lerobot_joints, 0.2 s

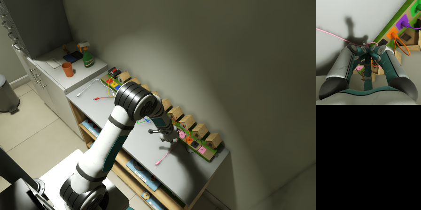R joints -2 41 115 53 2 -33, 618 30 98, 38 4 -92, 88 -30 35, 10, tips 0 -13 145, 10 -3 144, 9 10 145, -9 10 145, -11 -4 144. Torso joints 774. Base. Camera 16 -319 1203, 51 39 -77, 66 -75 6
{"j1.pos": -2.2, "j2.pos": 40.7, "j3.pos": 115.2, "j4.pos": 52.8, "j5.pos": 2.2, "j6.pos": -33.0, "grip.pos": 6, "thumb_x.pos": 0.0, "thumb_y.pos": -12.8, "thumb_z.pos": 144.8, "index_x.pos": 9.8, "index_y.pos": -2.9, "index_z.pos": 144.3, "middle_x.pos": 9.2, "middle_y.pos": 9.6, "middle_z.pos": 145.3, "ring_x.pos": -8.9, "ring_y.pos": 9.7, "ring_z.pos": 145.4, "little_x.pos": -11.1, "little_y.pos": -3.9, "little_z.pos": 144.3, "t1.pos": 774.4, "forward.pos": 0.0, "left.pos": 0.0, "turn_left.pos": 0.0}

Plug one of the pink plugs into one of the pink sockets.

{"j1.pos": -5.0, "j2.pos": 46.1, "j3.pos": 108.6, "j4.pos": 59.6, "j5.pos": -7.0, "j6.pos": -44.7, "grip.pos": 0, "thumb_x.pos": 0.0, "thumb_y.pos": -11.9, "thumb_z.pos": 144.8, "index_x.pos": 7.7, "index_y.pos": -2.9, "index_z.pos": 143.8, "middle_x.pos": 6.2, "middle_y.pos": 8.3, "middle_z.pos": 143.6, "ring_x.pos": -5.1, "ring_y.pos": 7.1, "ring_z.pos": 143.4, "little_x.pos": -9.4, "little_y.pos": -2.8, "little_z.pos": 143.4, "t1.pos": 774.4, "forward.pos": 0.0, "left.pos": -0.1, "turn_left.pos": 0.0}
